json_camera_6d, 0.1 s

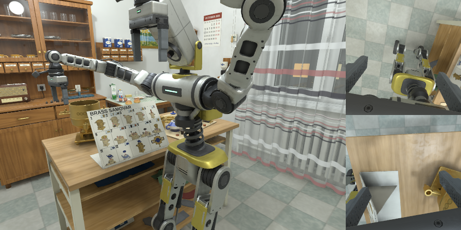R -559 -73 1018, 1 96 27, -77 -16 61, 110. L -63 -153 539, 1 96 27, -64 -20 74, 110. Base. Camera 524, -1 -96 -27
{"right": {"position": [-0.559, -0.073, 1.018], "rotation": [-0.633, 0.215, -0.744, -0.774, -0.162, 0.612], "gripper": 0.110}, "left": {"position": [-0.063, -0.153, 0.539], "rotation": [-0.768, 0.179, -0.614, -0.640, -0.201, 0.742], "gripper": 0.110}, "base": [0.000, 0.000, 0.000]}

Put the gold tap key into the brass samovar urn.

{"right": {"position": [-0.559, -0.074, 1.018], "rotation": [-0.633, 0.213, -0.744, -0.774, -0.161, 0.612], "gripper": 0.110}, "left": {"position": [-0.063, -0.154, 0.540], "rotation": [-0.768, 0.178, -0.615, -0.640, -0.201, 0.742], "gripper": 0.110}, "base": [-0.007, 0.000, -0.002]}
